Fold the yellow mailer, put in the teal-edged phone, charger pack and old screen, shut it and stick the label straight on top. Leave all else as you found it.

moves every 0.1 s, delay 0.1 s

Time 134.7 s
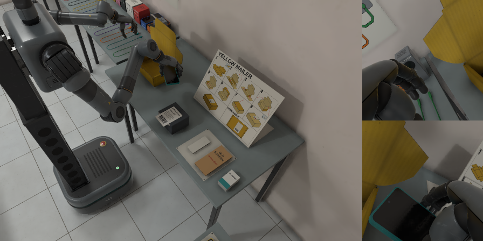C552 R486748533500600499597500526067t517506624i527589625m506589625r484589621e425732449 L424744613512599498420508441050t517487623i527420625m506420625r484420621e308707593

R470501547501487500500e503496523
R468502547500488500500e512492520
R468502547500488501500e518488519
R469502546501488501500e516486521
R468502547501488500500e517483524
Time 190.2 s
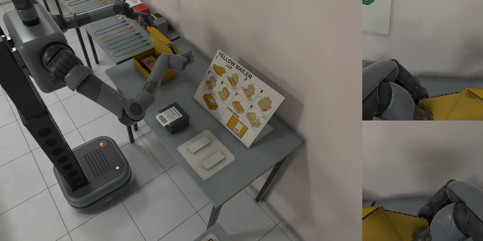C552 R501738551461564566588504548006t517534623i524557625m506556625r487557621e451711430 L455737614548564441424497435005t517465623i524445625m506442624r487444621e330717591

Rt500504500m500499500 Lt500495500m500502500
Rt500506498i500497498m500498498r500495500 Lt501495498i500503498m500501499r500504500
Rt501515494i499493496m500496497r500498499 Lt502486495i499508497m500503498
Rt502519492i499491495m500494496r500497499 Lt503479490i499512494m500506496r500504498
Rt502520492i499490496m500494497r500496498 L500500500t503479491m500506497r500505498
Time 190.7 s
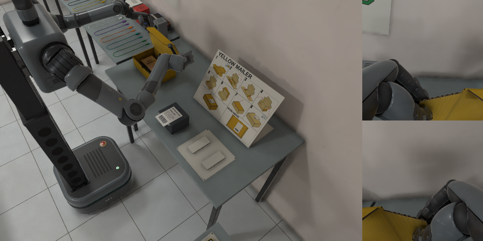C552 R501738551461564566588504548000t517537623i524552624m506553624r487552621e451711430 L455737614548564441424497435000t517462623i524447625m506445625r487449622e330717591

Rr500497499 Lt503479491i499513494m500507497
Rt503520492
R499500499500501500500i499489495r500497499 L499500500500498500500r500505498
R495500497499508500500 L496500497500492500500
R490500495499515500500 L493500494500487501500
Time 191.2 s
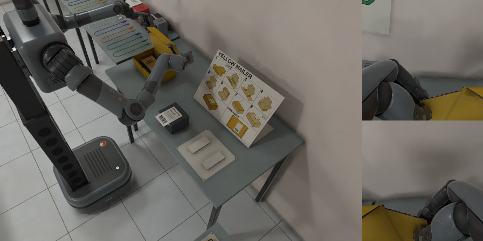C552 R501738551463565567589504546000t517538623i524552624m506553624r487551621e449713429 L455737614550565442426497433000t517461623i524448624m506446624r487450622e328718590

R488499494500518499500 L491500492500484501500
R488499496500519499500 L491500491500483500500
R488498498500519500500 L493500491500483500500
R486498499500519500500e471524512 L494500491500483500500
R484498500500519500500e472521514 L495500489500483500500
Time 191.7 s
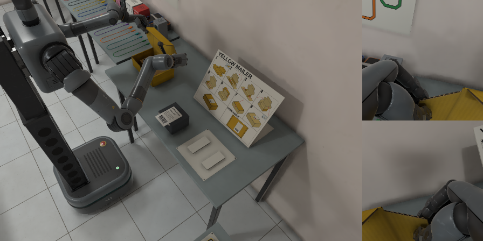C552 R496738548485566574598503517000t517538623i524552624m506554624r487552621e436725430 L451737612563566458447497415000t517461623i524448624m506446624r487450622e324726580

R483498502501519500500e472519518 L495500487500483500500
R482498504501518500500e474516520 L496500485500483500500
R481497505500516499500r500496498 L497500484500484500500
R487498504501509499500 L498500482500485499500
R494498503501503500500 L500499482500486499500
